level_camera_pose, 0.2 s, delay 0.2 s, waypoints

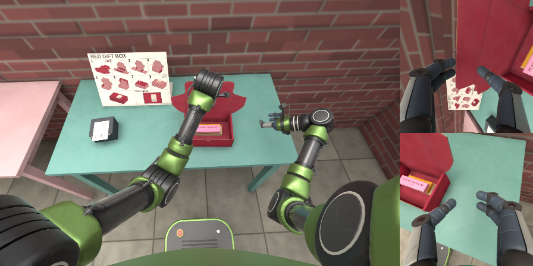R 313 720 491, -29 71 64, 91 0 41, 37, tips 0 -28 146, 12 26 147, -12 26 147. L 28 592 564, 1 54 84, 0 84 -54, 39, tips 0 29 145, 12 -27 146, -12 -28 146. Base. Camera 906, 0 86 50, 100 0 0
R578680373471571564591500541037t500500500i500500500m500500500 L507648391501554584500584446039t500500500i500500500m500500500 B500500500

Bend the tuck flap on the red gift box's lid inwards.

R579680373471571564591500541047t500495500i500506500m500506500 L507652401501563578499578437027t500492500i500506500m500507500
